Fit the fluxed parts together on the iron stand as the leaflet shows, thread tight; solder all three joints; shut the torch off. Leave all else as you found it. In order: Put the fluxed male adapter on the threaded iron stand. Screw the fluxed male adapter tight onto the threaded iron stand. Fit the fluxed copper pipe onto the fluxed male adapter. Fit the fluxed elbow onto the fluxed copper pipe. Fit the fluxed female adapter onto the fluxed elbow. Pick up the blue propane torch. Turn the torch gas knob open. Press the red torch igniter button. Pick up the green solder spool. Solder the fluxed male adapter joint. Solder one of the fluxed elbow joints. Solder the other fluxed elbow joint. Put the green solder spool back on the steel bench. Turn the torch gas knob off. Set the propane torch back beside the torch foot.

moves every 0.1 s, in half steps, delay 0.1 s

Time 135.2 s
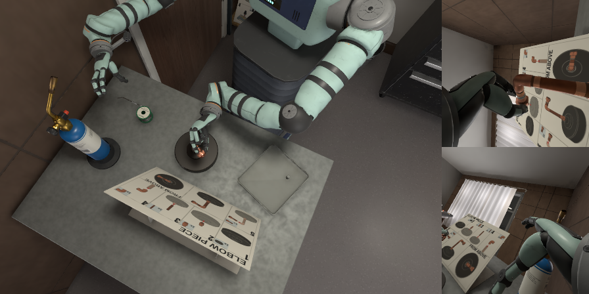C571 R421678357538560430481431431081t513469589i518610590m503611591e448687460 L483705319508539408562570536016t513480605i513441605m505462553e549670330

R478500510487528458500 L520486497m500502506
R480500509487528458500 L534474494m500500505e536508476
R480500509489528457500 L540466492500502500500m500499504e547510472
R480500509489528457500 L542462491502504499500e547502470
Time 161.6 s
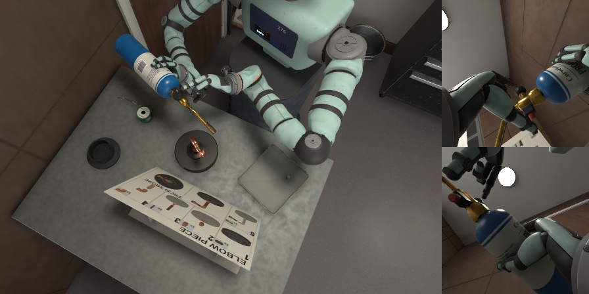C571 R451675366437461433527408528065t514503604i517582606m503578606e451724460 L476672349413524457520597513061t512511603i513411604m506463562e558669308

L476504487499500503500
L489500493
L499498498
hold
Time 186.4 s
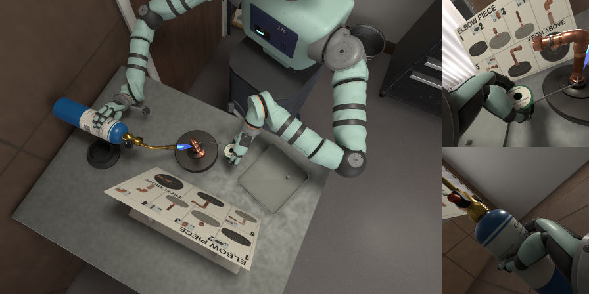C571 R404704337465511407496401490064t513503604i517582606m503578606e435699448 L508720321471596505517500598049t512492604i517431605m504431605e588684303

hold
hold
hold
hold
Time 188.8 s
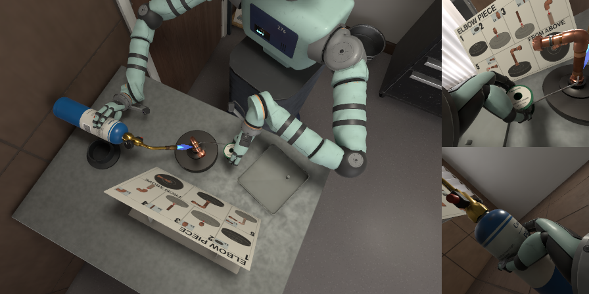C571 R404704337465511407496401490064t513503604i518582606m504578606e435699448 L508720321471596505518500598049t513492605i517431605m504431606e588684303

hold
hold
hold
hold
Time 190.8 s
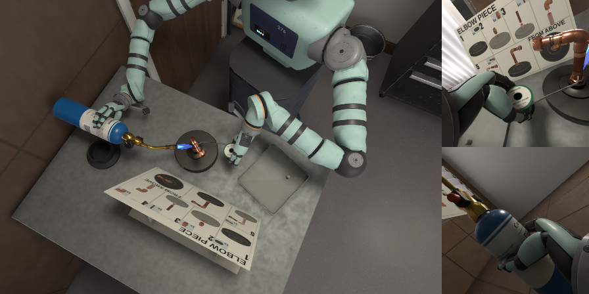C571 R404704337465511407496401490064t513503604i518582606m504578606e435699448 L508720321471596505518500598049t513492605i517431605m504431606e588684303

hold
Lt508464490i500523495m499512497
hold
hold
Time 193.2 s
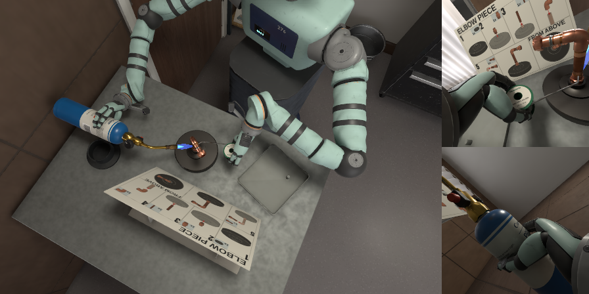C571 R404704337465511407496401490064t513503604i518582606m504578606e435699448 L508720321471596505518500598049t513492604i518431605m502431605e588684303

hold
hold
hold
hold
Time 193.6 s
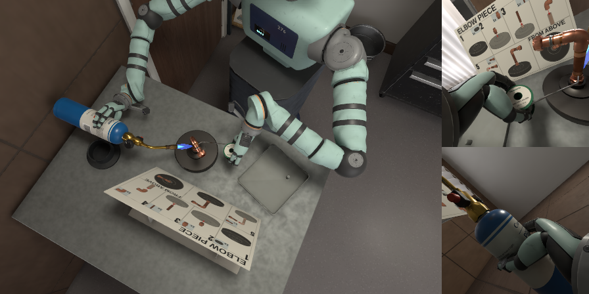C571 R404704337465511407496401490064t513503604i518582606m504578606e435699448 L508720321471596505517500598049t513492604i518431605m502431605e588684303

R510496505
R517502505
R517504506
R517502506
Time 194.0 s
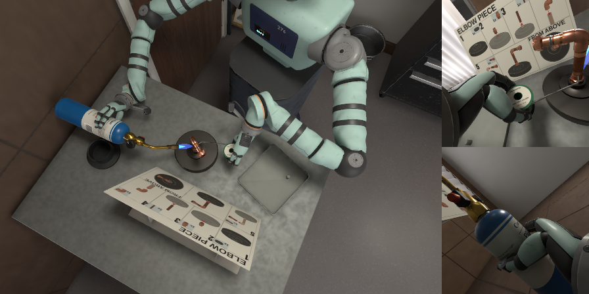C571 R406705337465511407496401490064t513503604i518582606m504578606e435700448 L508720321471596505518500598049t513492604i518431605m502431605e588684303

R517502506
R517502506
R512498504
hold
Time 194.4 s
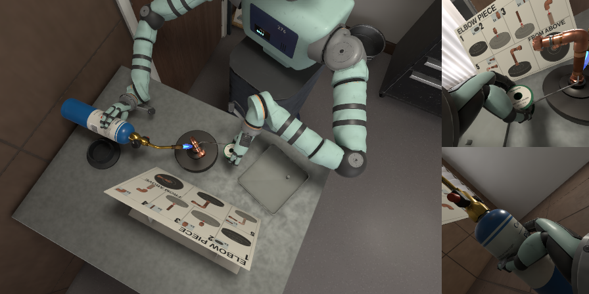C571 R409708338465511407496401490064t513503604i518582606m504578606e436702450 L508720321471596505517500598049t513492604i518431605m502431605e588684303

hold
hold
hold
hold
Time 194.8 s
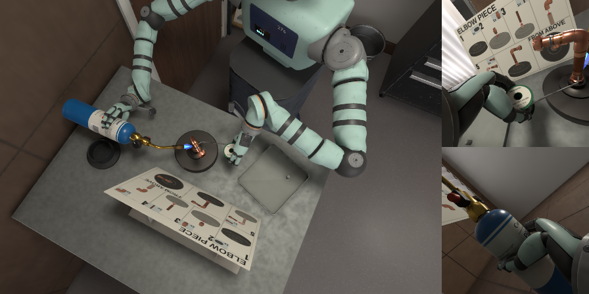C571 R409708338465511407496401490064t513503604i518582606m504578606e436702450 L508720321471596505517500598049t513492604i518431605m502431605e588684303

hold
hold
hold
hold
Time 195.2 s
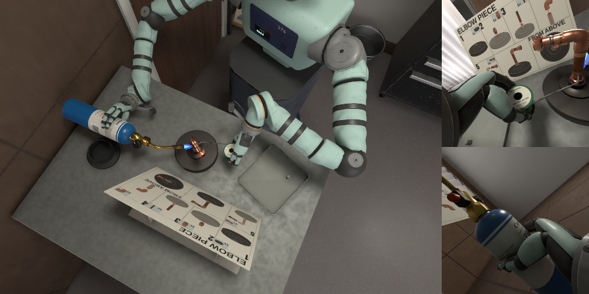C571 R409708338465511407496401490064t513503604i518582606m504578606e436702450 L508720321471596505517500598049t513492604i518431605m502431605e588684303

hold
hold
hold
hold
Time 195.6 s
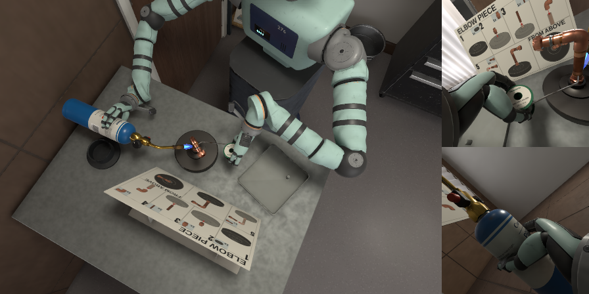C571 R409708338465511407496401490064t513503604i518582606m504578606e436702450 L508720321471596505517500598049t513492604i518431605m502431605e588684303

hold
hold
hold
hold
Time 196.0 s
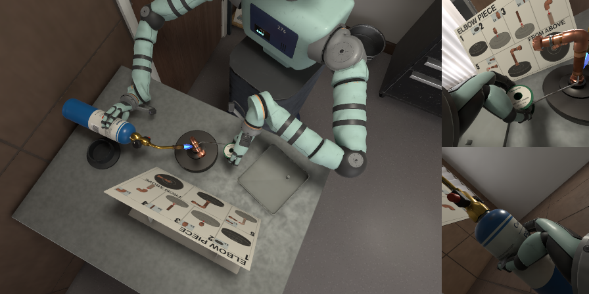C571 R409708338465511407496401490064t513503604i518582606m504578606e436702450 L508720321471596505517500598049t513492604i518431605m502431605e588684303

hold
hold
hold
hold
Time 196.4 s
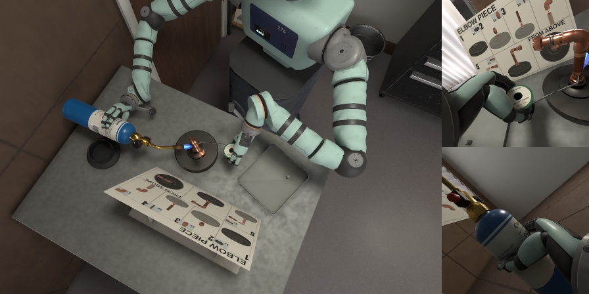C571 R409708338465511407496401490064t513503604i518582606m504578606e436702450 L508720321471596505517500598049t513492604i518431605m502431605e588684303

hold
hold
Lt505464491m502512497
hold
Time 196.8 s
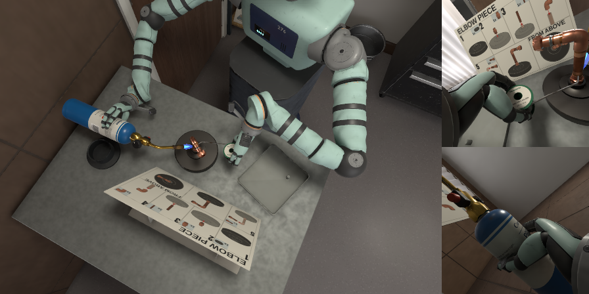C571 R409708338465511407496401490064t513503604i518582606m504578606e436702450 L508720321471596505517500598049t513492604i518431605m502431605e588684303

hold
hold
hold
hold
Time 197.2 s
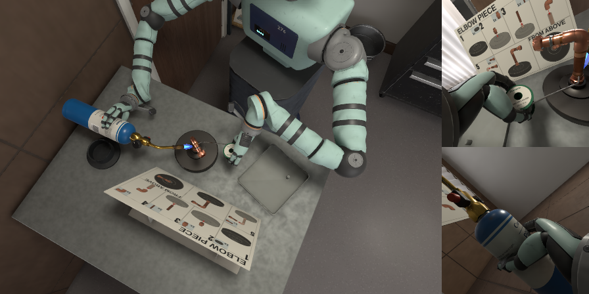C571 R409708338465511407496401490064t513503604i518582606m504578606e436702450 L508720321471596505517500598049t513492604i518431605m504431605e588684303

hold
hold
hold
hold
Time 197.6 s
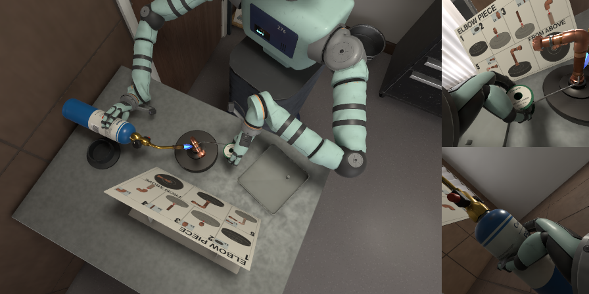C571 R409708338465511407496401490064t513503604i518582606m504578606e436702450 L508720321471596505517500599049t513492604i518431605m504431605e588684303

hold
hold
Rt501545489
hold
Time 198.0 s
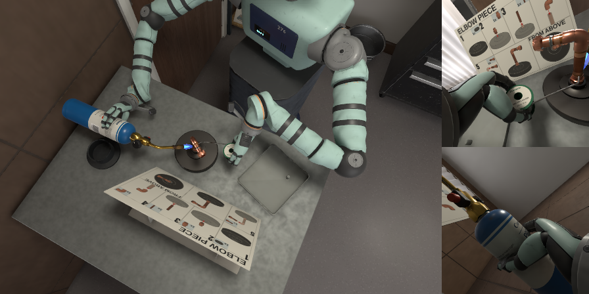C571 R409708338465511407496401490064t513503604i518582606m504578606e436702450 L508720321471596505517500599049t513492604i518431605m504431605e588684303

hold
hold
hold
Lt507464490
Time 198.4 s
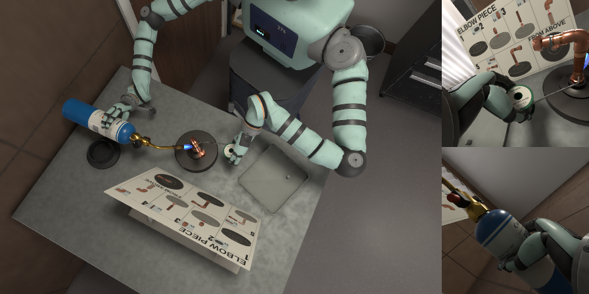C571 R409708338465511407496401490064t513503604i518582606m504578606e436702450 L508720321471596505517500599049t513492604i518431605m504431605e588684303

hold
hold
hold
hold
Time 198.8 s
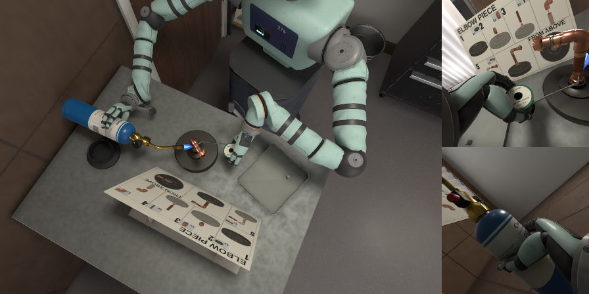C571 R409708338465511407496401490064t513503604i518582606m504578606e436702450 L508720321471596505517500598049t513492604i518431605m504431605e588684303

hold
hold
hold
hold
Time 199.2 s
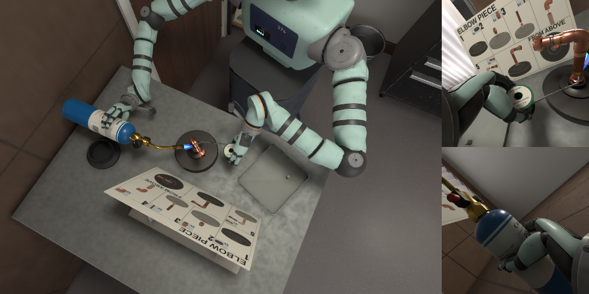C571 R409708338465511407496401490064t513503604i518582606m504578606e436702450 L508720321471596505517500598049t513492604i518431605m504431605e588684303

hold
hold
hold
hold
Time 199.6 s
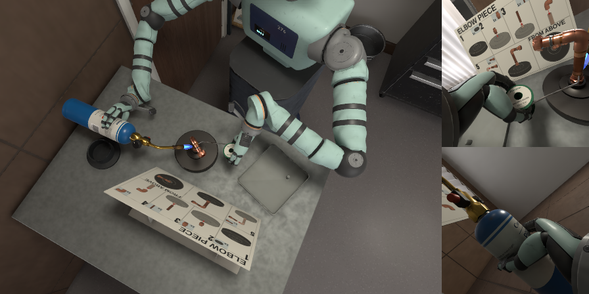C571 R409708338465511407496401490064t513503604i518582606m504578606e436702450 L508720321471596505517500598049t513492604i518431605m504431605e588684303

hold
hold
hold
hold
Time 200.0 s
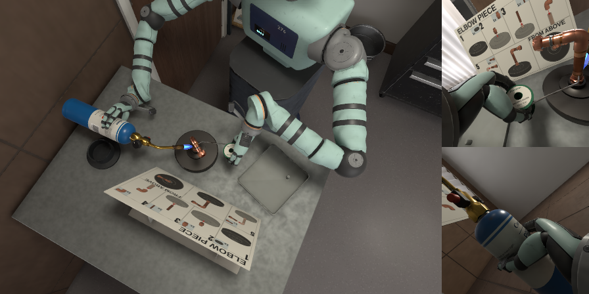C571 R409708338465511407496401490064t513503604i518582606m504578606e436702450 L508720321471596505517500598049t513492604i518431605m504431605e588684303

hold
hold
hold
hold
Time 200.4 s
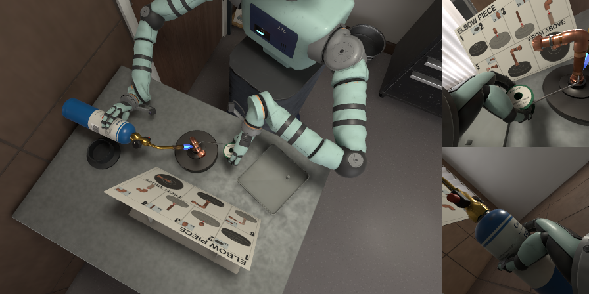C571 R409708338465511407496401490064t513503604i518582606m504578606e436702450 L508720321471596505517500598049t513492604i518431605m504431605e588684303

hold
hold
hold
hold
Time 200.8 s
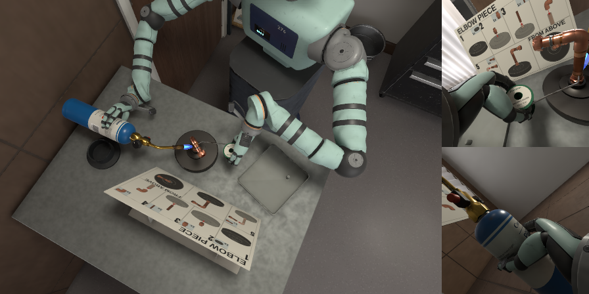C571 R409708338465511407496401490064t513503604i518582606m504578606e436702450 L508720321471596505517500598049t513492604i518431605m504431605e588684303

hold
hold
hold
hold
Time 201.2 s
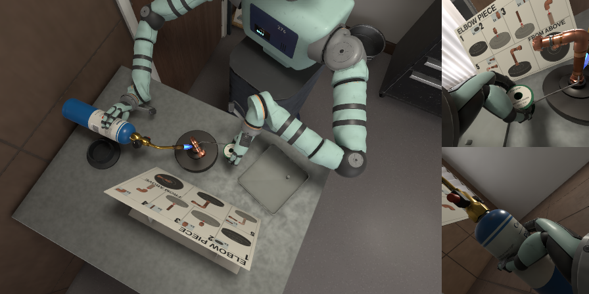C571 R409708338465511407496401490064t513503604i518582606m504578606e436702450 L508720321471596505517500598049t513492604i518431605m504431605e588684303

hold
hold
Rt503545489
hold
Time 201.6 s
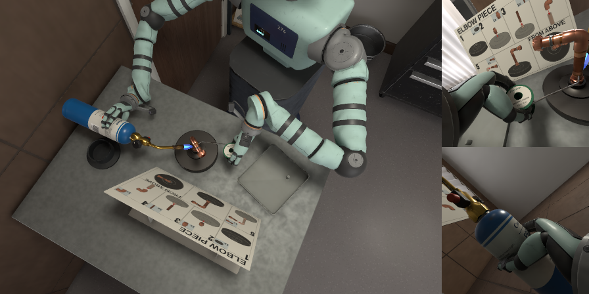C571 R409708338465511407496401490064t513503604i518582606m504578606e436702450 L508720321471596505517500598049t513492604i518431605m504431605e588684303

hold
hold
hold
hold
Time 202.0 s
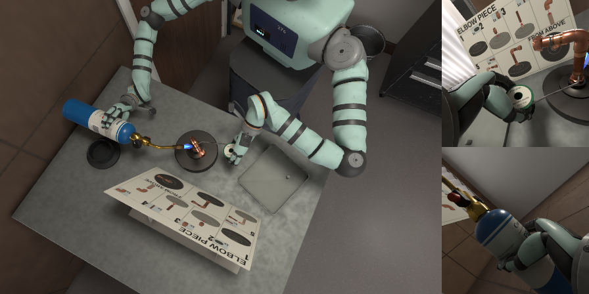C571 R409708338465511407496401490064t514503604i518582606m504578606e436702450 L508720321471596505517500598049t513492604i518431605m504431605e588684303

hold
hold
hold
hold
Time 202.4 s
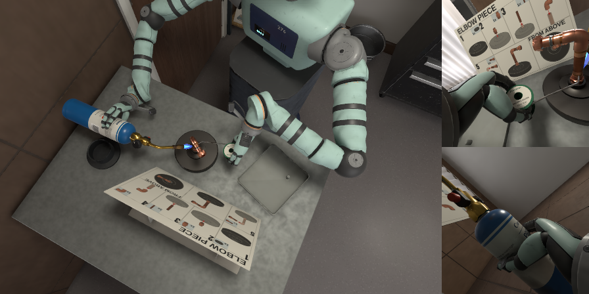C571 R409708338465511407496401490064t514503604i518582606m504578606e436702450 L508720321471596505517500598049t513492604i518431605m504431605e588684303

hold
hold
hold
Rt501545489
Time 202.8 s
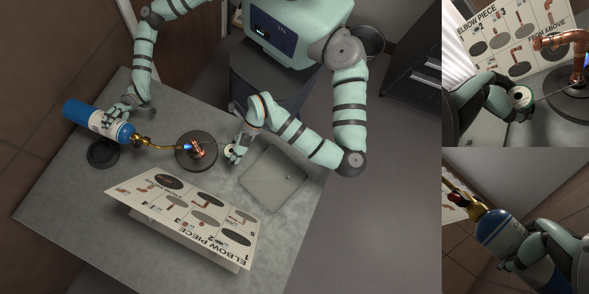C571 R409708338465511407496401490064t514503604i518582606m504578606e436702450 L508720321471596505517500598049t513492604i518431605m504431605e588684303

hold
hold
hold
hold
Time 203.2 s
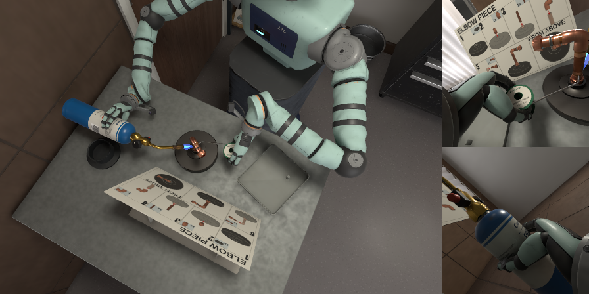C571 R409708338465511407496401490064t513503604i518582606m504578606e436702450 L508720321471596505517500598049t513492604i518431605m504431605e588684303

hold
hold
hold
hold
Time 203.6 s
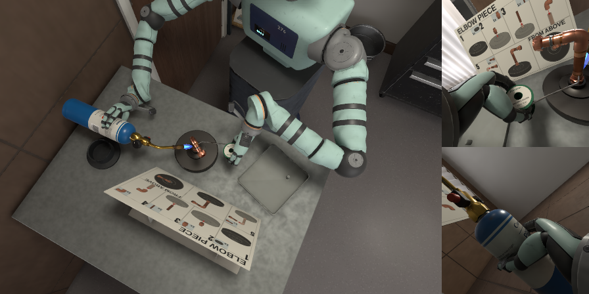C571 R409708338465511407496401490064t513503604i518582606m504578606e436702450 L508720321471596505517500598049t513492604i518431605m504431605e588684303

hold
hold
hold
hold
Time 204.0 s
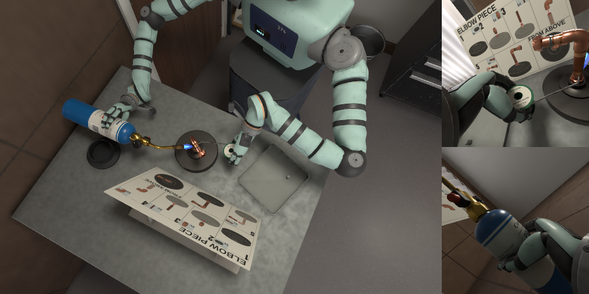C571 R409708338465511407496401490064t513503604i518582606m504578606e436702450 L508720321471596505517500598049t513492604i518431605m504431605e588684303

hold
hold
hold
hold
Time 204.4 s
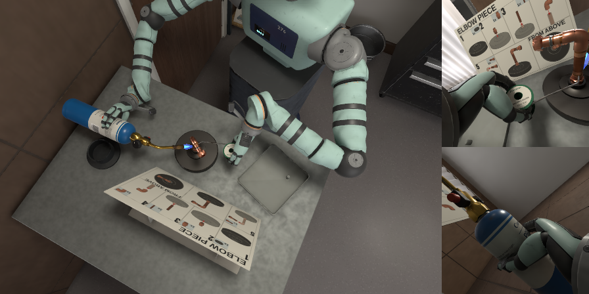C571 R409708338465511407496401490064t513503604i518582606m504578606e436702450 L508720321471596505517500598049t513492604i518431605m504431605e588684303

hold
hold
hold
hold
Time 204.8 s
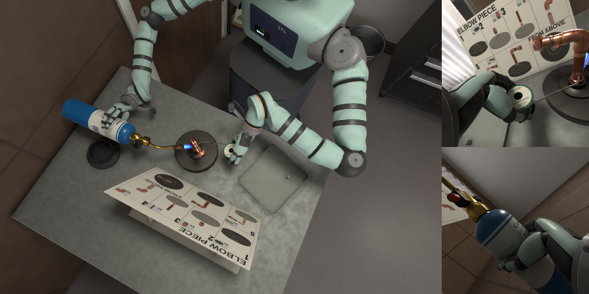C571 R409708338465511407496401490064t513503604i518582606m504578606e436702450 L508720321471596505517500598049t513492604i518431605m504431605e588684303

hold
hold
hold
hold
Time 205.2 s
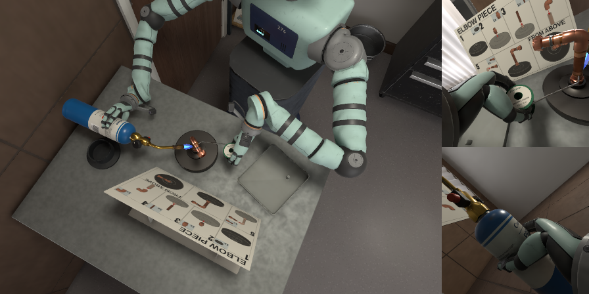C571 R409708338465511407496401490064t513503604i518582606m504578606e436702450 L508720321471596505517500598049t513492604i518431605m504431605e588684303

hold
hold
hold
hold
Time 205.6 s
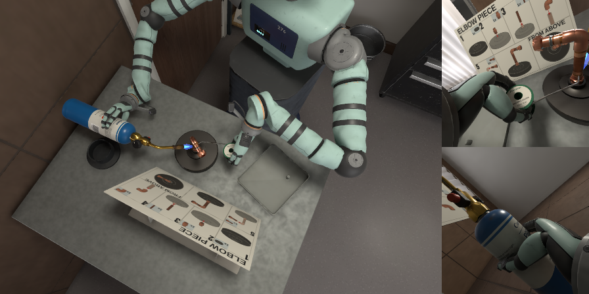C571 R409708338465511407496401490064t513503604i518582606m504578606e436702450 L508720321471596505517500598049t513492604i518431605m504431605e588684303

hold
hold
hold
L502496499
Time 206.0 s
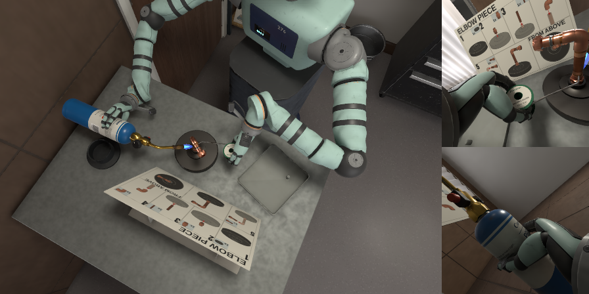C571 R409708338465511407496401490064t513503604i518582606m504578606e436702450 L508720321471596505517500598049t513492604i518431605m504431605e588684303

hold
hold
hold
hold
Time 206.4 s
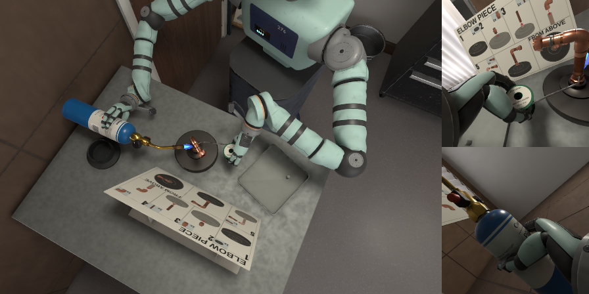C571 R409708338465511407496401490064t513503604i518582606m504578606e436702450 L508720321471596505518500598049t513492604i518431605m504431605e588684303

hold
hold
hold
L502496499
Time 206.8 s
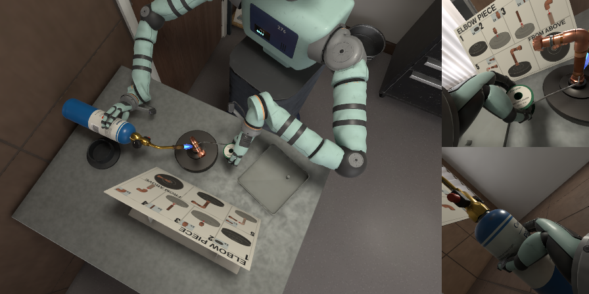C571 R409708338465511407496401490064t513503604i518582606m504578606e436702450 L508720321471596505518500598049t513492604i518431605m504431605e588684303

Lt508464491i498524495
hold
hold
hold
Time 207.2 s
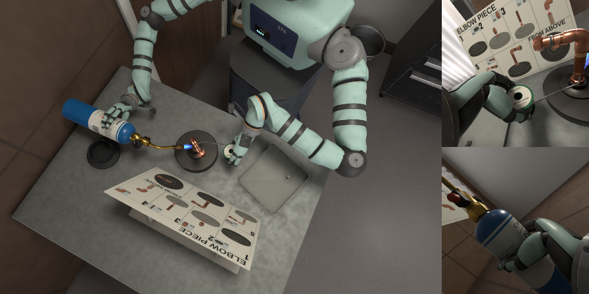C571 R409708338465511407496401490064t513503604i518582606m504578606e436702450 L507720321471596505518500598049t513492604i517431605m504431605e588684303

hold
hold
hold
hold
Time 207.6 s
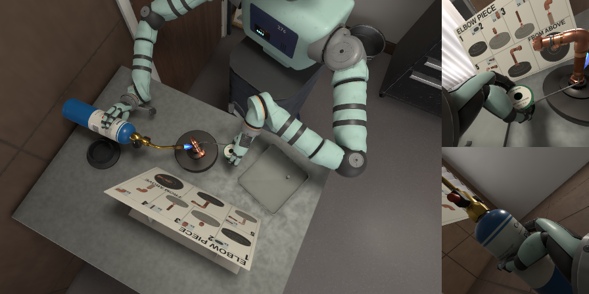C571 R409708338465511407496401490064t513503604i518582606m504578606e436702450 L507720321471596505518500598049t513493604i517432605m504431605e588684303

L502496499
hold
hold
hold
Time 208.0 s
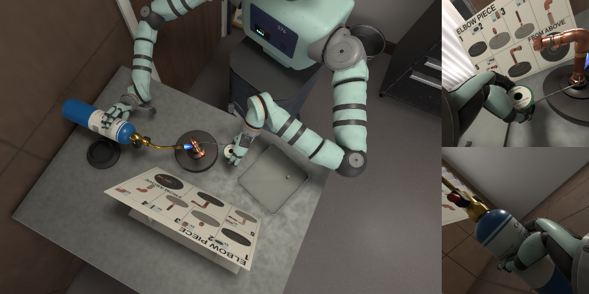C571 R409708338465511407496401490064t513503604i518582606m504578606e436702449 L507720321471596505518500598049t513493604i517432605m504431605e588684303

hold
hold
hold
hold
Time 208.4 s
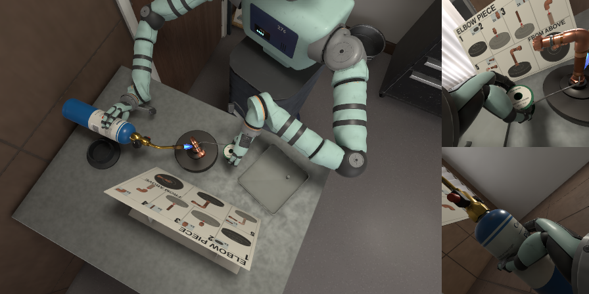C571 R409708338465511407496401490064t513503604i518582606m504578606e436702449 L507720321471596505518500598049t513493604i517432605m504431605e588684303

hold
hold
hold
hold
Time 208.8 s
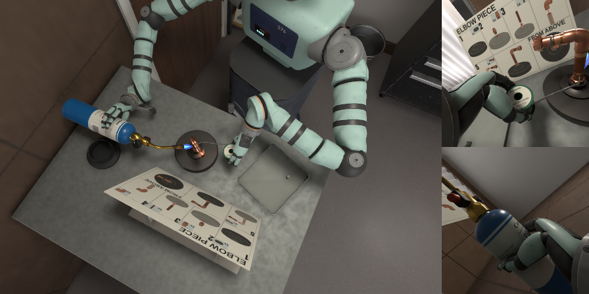C571 R409708338465511407496401490064t513503604i518582606m504578606e436702449 L507720321471596505518500598049t513493604i517432605m504431605e588684303

hold
hold
hold
hold
